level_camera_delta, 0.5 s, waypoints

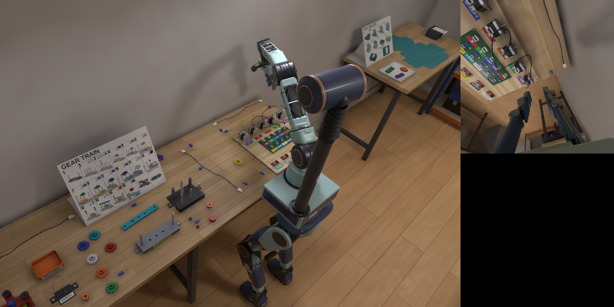R 345 1134 1708, 31 93 19, -53 1 85, 32. Base. Camera 1384, 7 71 70, 100 -9 0

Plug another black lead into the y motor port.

R452668602534446468500 B500500500
